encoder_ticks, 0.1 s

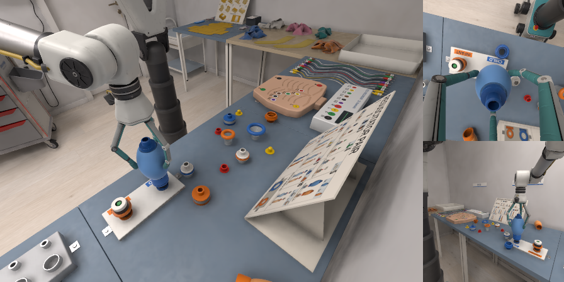R joints 85 74 -104 103 -96 72 141, 429 -371 139, 0 0 -100, 34 94 0, 79, tips 0 -46 199, 40 23 199, -41 23 199. Torso joints 476. Base. Camera 823 -538 540, -52 54 -67, 76 65 -6
3012,2892,870,3225,951,2873,3648,79,0,-46,199,40,23,199,-41,23,199,476,0,0,2048

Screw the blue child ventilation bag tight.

3004,2890,879,3222,952,2874,3919,65,0,-43,199,36,21,199,-37,20,199,476,0,0,2048
